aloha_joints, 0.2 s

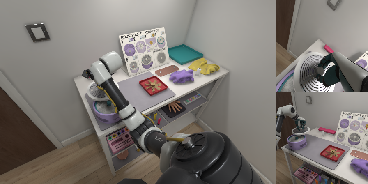R joints 34 17 103 11 -97 10, 561 -331 953, 1 0 -100, 99 -16 1, 21, tips 15 28 124, 25 64 125, 6 63 125, -10 43 56, -22 42 51. Torso joints 321. Base. Head -47 42. Camera 76 -65 1425, 47 -54 -69, -73 -68 4
[0.593, 0.288, 1.801, 0.186, -1.684, 0.180, 0.22, 0.015, 0.028, 0.124, 0.025, 0.064, 0.125, 0.006, 0.063, 0.125, -0.010, 0.043, 0.056, -0.022, 0.042, 0.051, 0.321, 0.000, 0.000, 0.000, -0.817, 0.728]

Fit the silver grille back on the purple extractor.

[0.451, 0.305, 1.993, 0.196, -1.745, 0.242, 0.06, 0.017, 0.054, 0.115, 0.022, 0.050, 0.121, 0.005, 0.051, 0.120, -0.010, 0.042, 0.056, -0.021, 0.041, 0.051, 0.321, 0.000, 0.000, 0.000, -0.814, 0.728]
